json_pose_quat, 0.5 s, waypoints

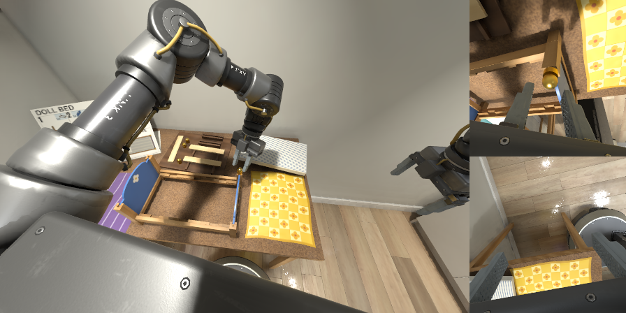R 450 -397 242, 0 0 -100, -98 -18 0, 110. L 471 90 162, -38 17 -91, -39 -92 0, 36. Base. Camera 126 20 637, 62 17 -77, 26 -97 0
{"right": {"position": [0.450, -0.397, 0.242], "rotation": [0.000, 0.768, -0.640, -0.002], "gripper": 0.110}, "left": {"position": [0.471, 0.090, 0.162], "rotation": [0.044, -0.957, 0.195, 0.210], "gripper": 0.036}, "base": [0.000, 0.000, 0.000]}

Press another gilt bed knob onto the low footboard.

{"right": {"position": [0.450, -0.397, 0.243], "rotation": [0.000, 0.768, -0.640, -0.001]}, "left": {"position": [0.484, 0.118, 0.244], "rotation": [0.037, -0.979, 0.088, 0.183]}}
